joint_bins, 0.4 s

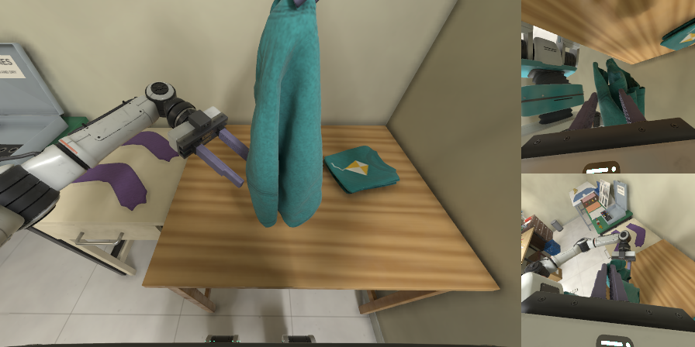R joints 101 40 -51 94 122 -84 -160, 421 -44 516, 9 78 -62, 79 -43 -43, 7. L joints 67 29 -64 69 137 -94 -86, 425 29 232, -56 -76 -33, 80 -59 0, 51. Torso joints 336. Base. Head 0 49. Camera 148 0 542, 66 0 -75, 0 -100 0

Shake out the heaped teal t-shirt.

128 128 128 128 128 128 128 16 124 130 128 138 127 134 131 102 128 128 128 128 128 128
